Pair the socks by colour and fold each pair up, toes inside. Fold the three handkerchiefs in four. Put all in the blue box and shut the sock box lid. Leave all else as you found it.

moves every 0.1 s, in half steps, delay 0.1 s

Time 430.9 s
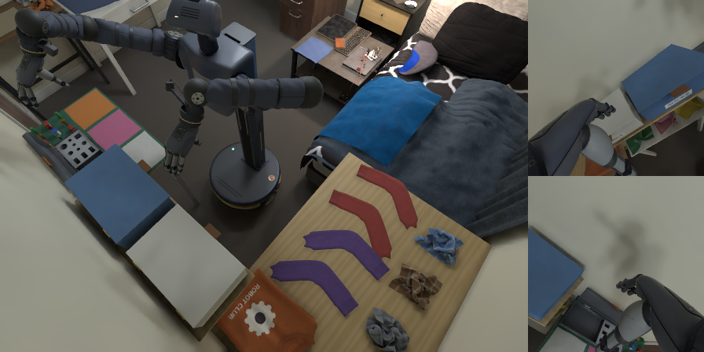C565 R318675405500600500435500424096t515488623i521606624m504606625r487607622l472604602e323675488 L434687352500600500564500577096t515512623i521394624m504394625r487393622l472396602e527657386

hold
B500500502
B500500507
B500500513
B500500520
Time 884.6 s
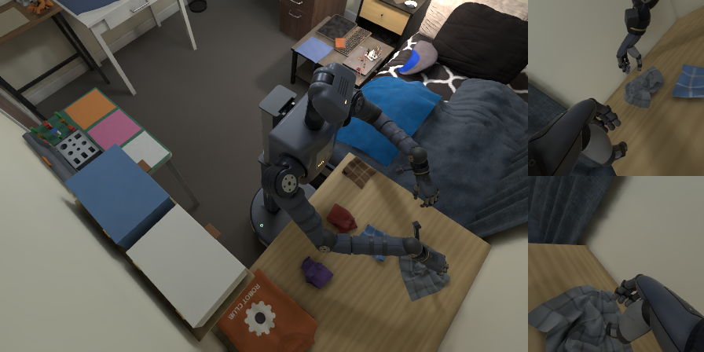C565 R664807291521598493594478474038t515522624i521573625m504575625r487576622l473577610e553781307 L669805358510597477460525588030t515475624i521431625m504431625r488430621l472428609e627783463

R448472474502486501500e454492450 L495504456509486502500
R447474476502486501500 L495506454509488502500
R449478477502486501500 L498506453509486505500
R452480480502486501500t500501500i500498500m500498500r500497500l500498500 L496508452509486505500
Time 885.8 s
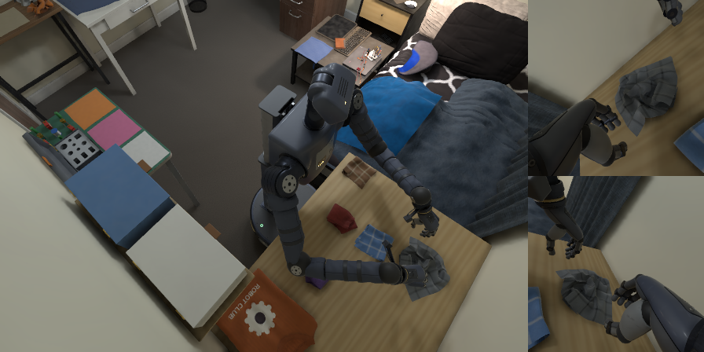C565 R634794278521598501598479504034t515523624i521572625m504571625r487573621l473575610e525776285 L664813326498600501427498569030t515475624i521431625m504431625r488430621l472428609e626788417

R480496499500490500500 L497526476508486507500
R487498502500490500500 L497526485506488505500
R490500505500492500500 L499530492
R492500506502494501500 L500532497
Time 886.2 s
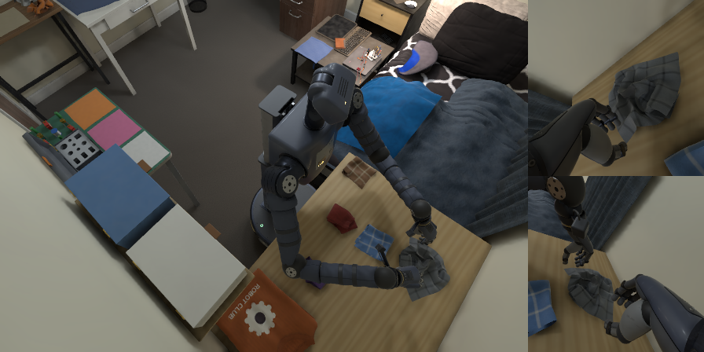C565 R629793278521598503597479513034t515522624i521572625m504571625r487573621l473575610e521775283 L663820320492599507420489558030t515475624i521431625m504431625r488430621l472428609e624785407

R495500506 L498534499
R496500505500496500500 L498532499
R495500503 L500530500
R496500502500498500500 L500524500
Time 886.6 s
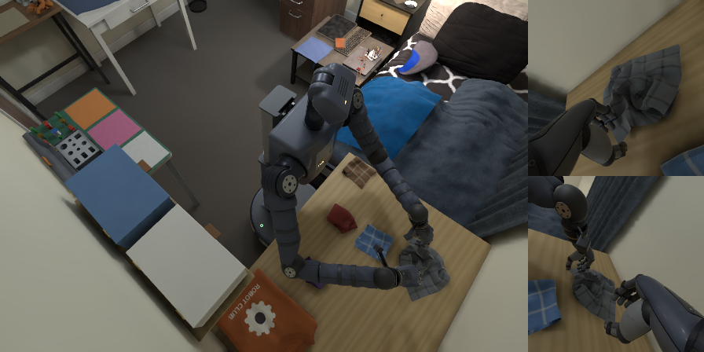C565 R628793279521598504596479516034t515522624i521572625m504571625r487573621l473575610e520775283 L662827319492599507420489559030t515475624i521431625m504431625r488430621l472428609e623786407

L500514500
hold
hold
hold
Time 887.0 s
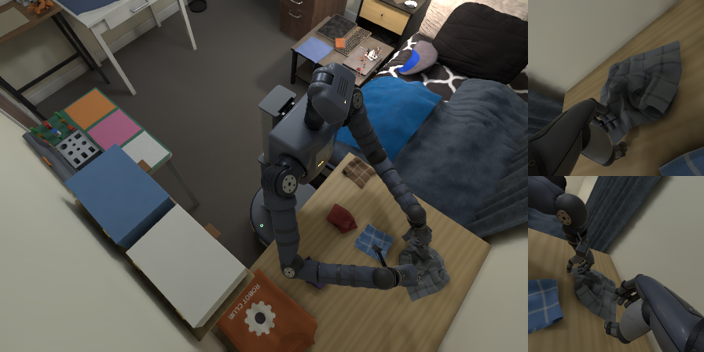C565 R627793279521598504596479516034t515522624i521572625m504571625r487573621l473575610e520775283 L663829319493600506420491559029t515475624i521432625m504431625r488430621l472428609e622787407

Li501499501
L500506503i501498501
L503506505504502501500
L505508510507506498500
L508508515510510495500
L510508519510510495500i500497501
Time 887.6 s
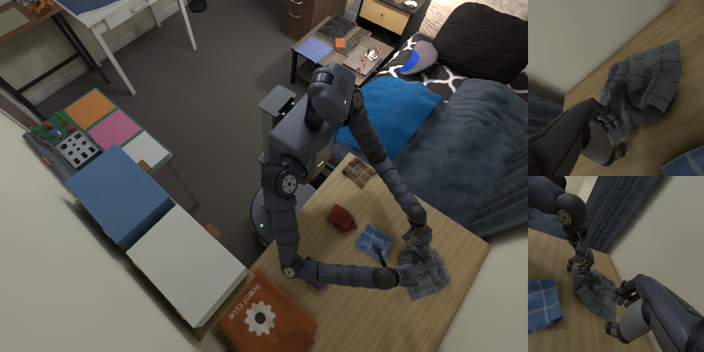C565 R627793279521598504596479516034t515522624i521572625m504571625r487573621l473575610e520775283 L663829320494599508421490560029t515475624i522432625m504431625r488430621l472428609e623786408

L513508522507510498500
L513508525503512500500
L515508526502512501500
L516508527502512501500i499497500
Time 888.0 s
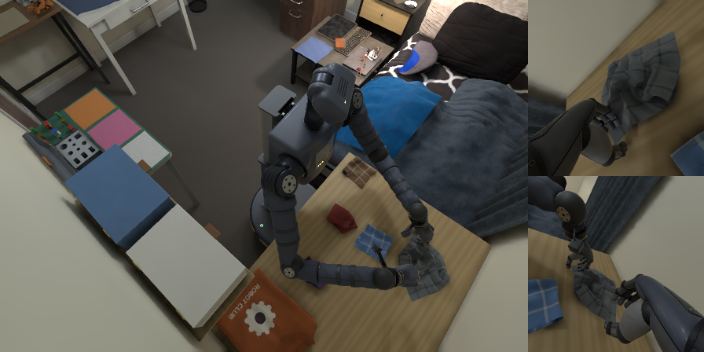C565 R627793279521598504596479516034t515522624i521572625m504571625r487573621l473575610e520775283 L665829323498599511426491566029t515475624i522431625m504431625r488430621l472428609e625786411

L516508530504514501500
L516508530504516501500
L518508531502516501500
L517508533502516501500i500498501
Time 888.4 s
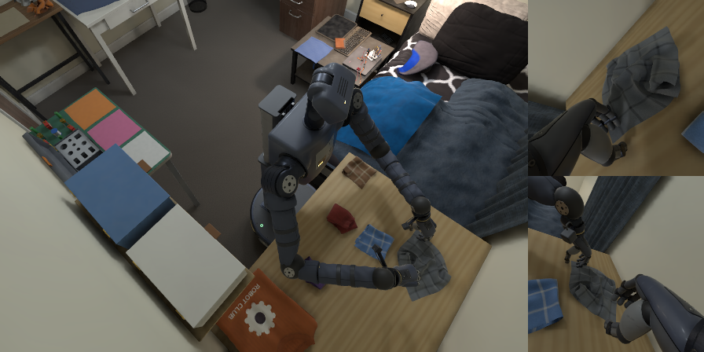C565 R627793279521598504596479516034t515522624i521572625m504571625r487573621l473575610e520775283 L669829329499599512434490575030t515475624i521430625m504431625r488430621l472428609e628786418

L517508536502516501500
L518508537502516501500
L518508537504516501500
L518508537504518501500i500500501
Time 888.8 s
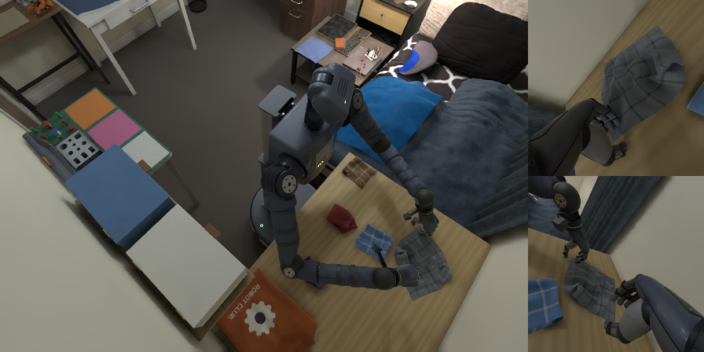C565 R627793279521598504596479516034t515522624i521572625m504571625r487573621l473575610e520775283 L673829336501599512444491582030t515475624i521429626m504431625r488430621l472428609e631785426

L518508537502518501500
L517508538502518501500i499501500
L517508538503518503500
L518508537503518503500
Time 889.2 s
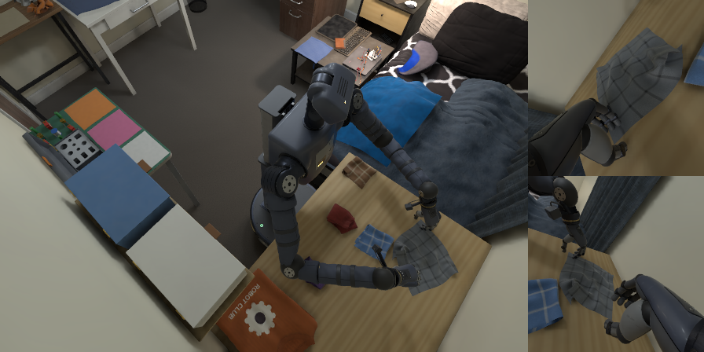C565 R627793279521598504596479516034t515522624i521572625m504571625r487573621l473575610e520775283 L677829343503599512456491589030t515475624i521430626m504431625r488430621l472428609e634784432

L518508537503518500500e515486531
L517508538503518500500
L517506538502518501500i501500499
L516508537502518501500
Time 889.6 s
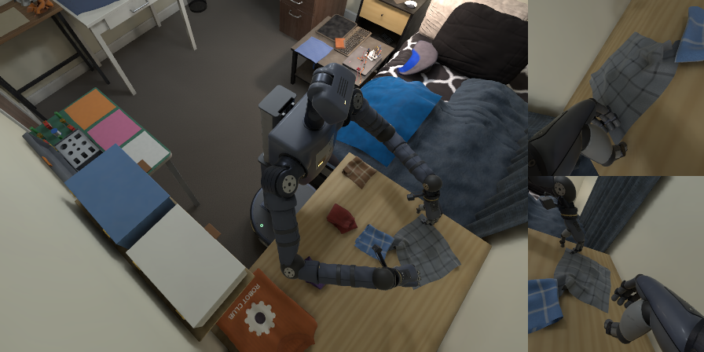C565 R627793279521598504596479516034t515522624i521572625m504571625r487573621l473575610e520775283 L680829350504599512468490594030t515475624i520430626m504431625r488430621l472428609e637781439

L515506534502516501500
L514504533502516501500
L514504533502516501500i500500501
L512504532502516501500
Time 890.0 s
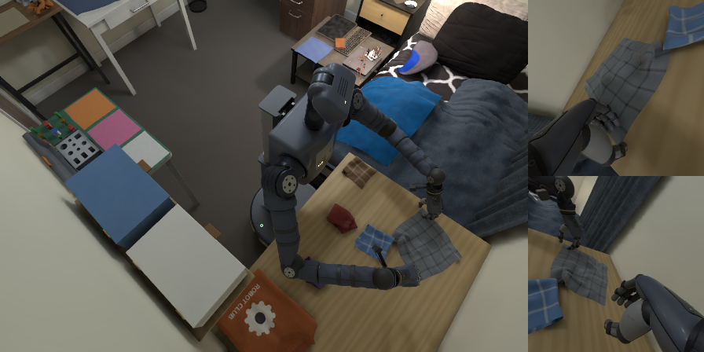C565 R627793279521598504596479516034t515522624i521572625m504571625r487573621l473575610e520775283 L684829357505599511480490598030t515475624i521431625m504431625r488430621l472428609e638779444

L512506532498516499500
L512508532496514499500
L511508530490512499500
L509508529487512500500
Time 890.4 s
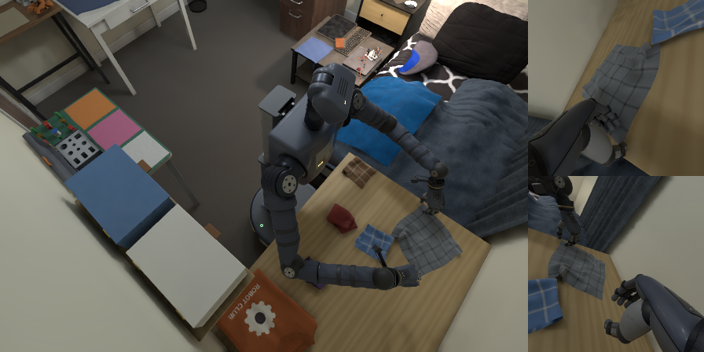C565 R627793279521598504596479516034t515522624i521572625m504571625r487573621l473575610e520775283 L686829363507600507491494599030t515475624i521430625m504431625r488430621l472428609e638778449

L508508528489512501500i500501500
L508508525489510501500
L507508522490508499500
L507508516493508499500
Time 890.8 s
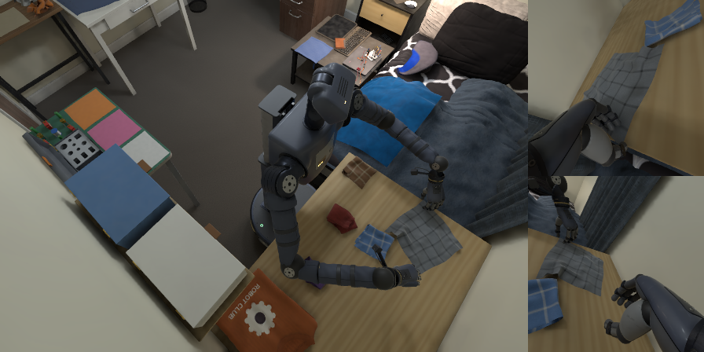C565 R627793279521598504596479516034t515522624i521572625m504571625r487573621l473575610e520775283 L688830367507600496499504600030t515475624i521430626m504431625r488430621l472428609e637778454

L504506511
L502506507500502500500i500502500
hold
hold
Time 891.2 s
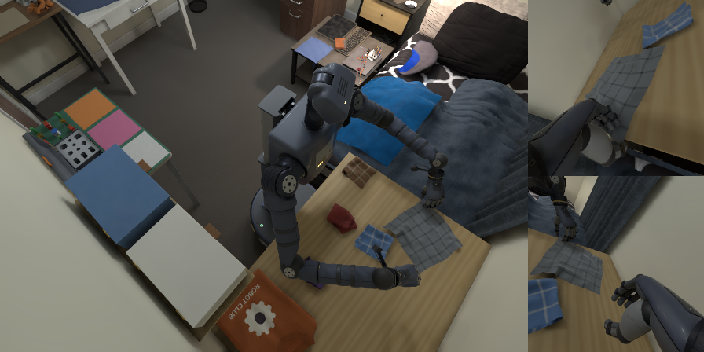C565 R627793279521598504596479516034t515522624i521572625m504571625r487573621l473575610e520775283 L689830369507599493502507600030t515475624i521430626m504431625r488430621l472428609e636778455

L499506507502500501500t500505500i499497500m500495500r500495500l500495500
L500506513502500504500
L500506516497500503500t500509500i499491499m500491500r500491500l500492500
L503508515493500502500t500504500i500495499m500497500r500497500l500497500
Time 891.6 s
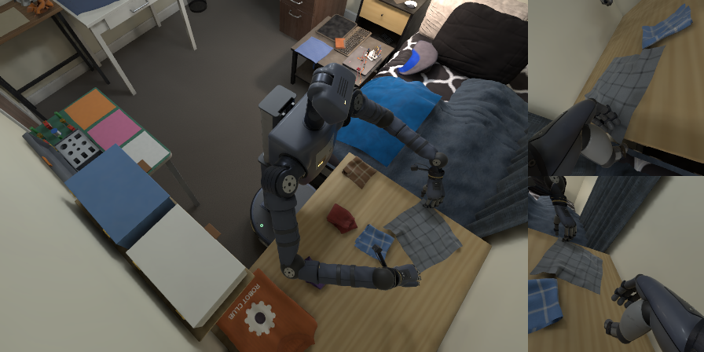C565 R627793279521598504596479516034t515522624i521572625m504571625r487573621l473575610e520775283 L689830370506600492501508600039t515480624i520426626m504426625r488426622l472424609e636778456

L501510511483502501500t500506500i500493499m500495500r500495500l500495500
L499512510473502501500i500495500
L501512508469500500500m500496500r500497500
L500512506469500500500i501501501
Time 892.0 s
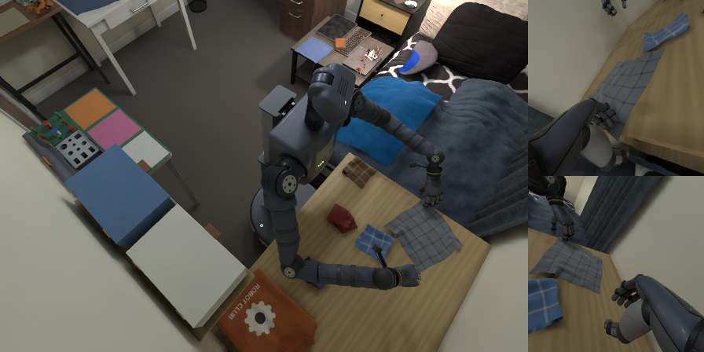C565 R627793279521598504596479516034t515522624i521572625m504571625r487573621l473575610e520775283 L689832372505597477502523597052t515486624i520417625m504421625r488420622l472418609e631781459

L502512504467500501500
L502512504467500501500t500499500i500503500m500501500r500501500l500501500
L502512504470500501500t500495500m500501500r500504500l500504500
L503510503474500499500t500497500i500503500m500503500r500503500l500503500
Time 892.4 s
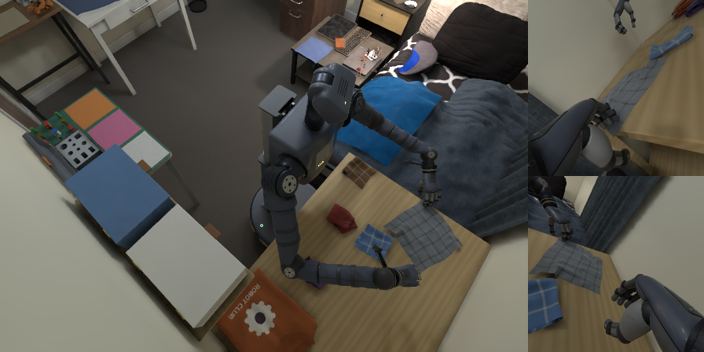C565 R627793279521598504596479516034t515522624i521572625m504571625r487573621l473575610e520775283 L689834372505590457502543590053t515486624i521419626m504419625r488419622l472418609e627786457

L503504500482500500500t500495500i500503500m500501500r500504500l500504500
L501502498489500501500t501486498i500509499m500504499r500503500
L504498498t500497500i500505500m500504500r500503500l500503500
Lt500498500i500505500m500504500r500505500l500505500
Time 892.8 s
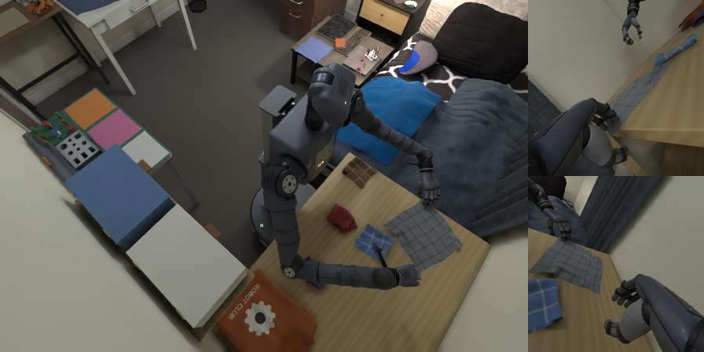C565 R627793279521598504596479516034t515522624i521572625m504571625r487573621l473575610e520775283 L690835372505582443502557582042t515479624i521422625m504421625r488424622l472423609e624789454

L501498498500500500500t499502501i500504500m500504501
L503496497t500498501i500505500m500504501r500505500l501505500
L503496497i500505500m500504500r500504500
L504496498t500496500i500505500m500505500r500505500l500505500
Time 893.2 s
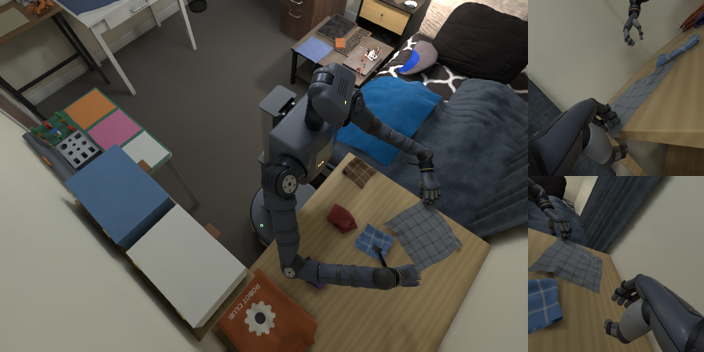C565 R627793279521598504596479516034t515522624i521572625m504571625r487573621l473575610e520775283 L690834371505582443502557582033t515476624i521428625m504428626r488430622l472429609e625789453

L503494500t500495500i500505500m500505500r500504500
L503494500i500505500m500505500r500505500l500505500
L504494501t500496500i500505500m500505500r500504500l500504500
L506490502t500496500i500505500m500505500r500505500l500506500
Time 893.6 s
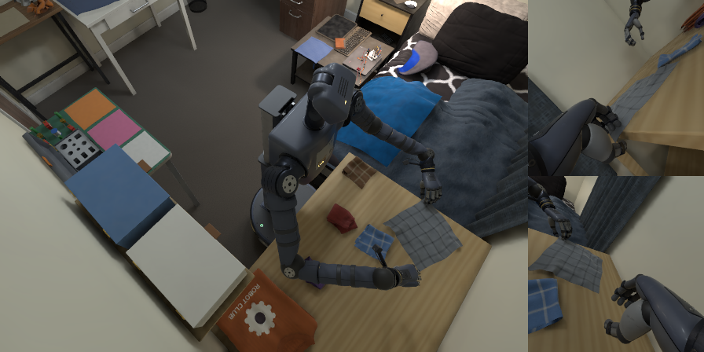C565 R627793279521598504596479516034t515522624i521572625m504571625r487573621l473575610e520775283 L691833371505582443502557582023t515472625i521434625m504433625r488435622l472433609e625788453

L507486501t500496500i500505500m500505500r500505500l500506500
L508482499t499495500i500505500m500505500r500505500l500506500
L504488498t499495500i500505500m500505500r500505500l500506500
Lt500495500i500505500m500505500r500505500l500506500
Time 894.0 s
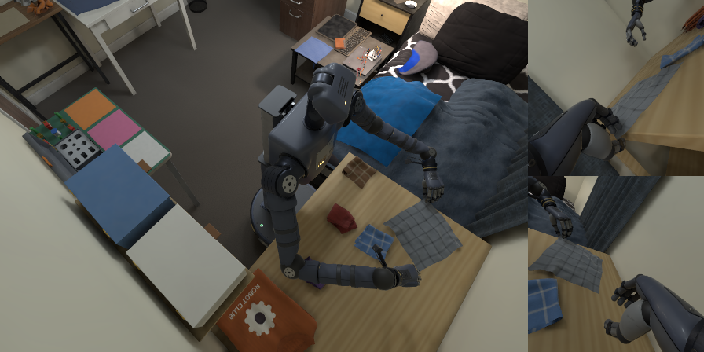C565 R627793279521598504596479516034t515522624i521572625m504571625r487573621l473575610e520775283 L693830371505582443502557582012t515467625i521440625m504439625r488442622l472441609e626787453

L500500500t500495500i500506500m500505500r500505500l500506500
Lt500495500i500506500m500505500r500505500l501506500
Lt500495500i500506500m500505500r500505500l501505500
Lt500494500i500506499m500506500r500505500
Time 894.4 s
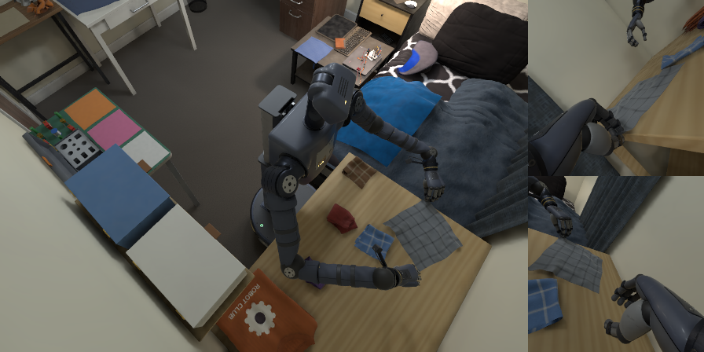C565 R627793279521598504596479516034t515522624i521572625m504571625r487573621l473575610e520775283 L693829371504582443502557582000t515461625i521446626m504446626r488448622l472448610e626787453

Lt500492499i500506498m500506499
Lt500492497m500503498
Lt502480492i498512495m500505497
Lt504469485i497519492m501507496
